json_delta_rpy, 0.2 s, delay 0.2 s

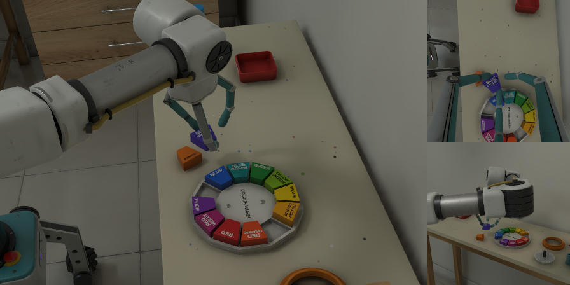R 590 -251 858, 22 28 -94, 80 -61 0, 38, tips 0 -27 200, 19 11 198, -23 14 199. Camera 459 -1031 1513, 13 75 -65, 97 -22 -6

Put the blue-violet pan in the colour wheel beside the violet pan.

{"arm": {"position": {"x": -6.4, "y": -21.0, "z": -9.1}, "rotation": {"roll": 0.7, "pitch": 0.2, "yaw": 7.8}, "grip": 0.13}}
